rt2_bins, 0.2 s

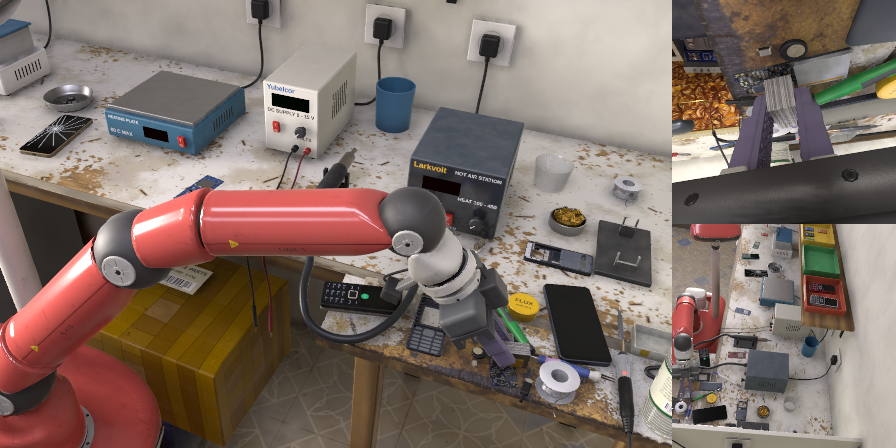R 755 159 32, 58 14 -81, -23 97 0, 19. Camera 738 -408 616, -28 75 -60, 93 36 3

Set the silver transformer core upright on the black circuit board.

0 128 128 124 128 127 128 255
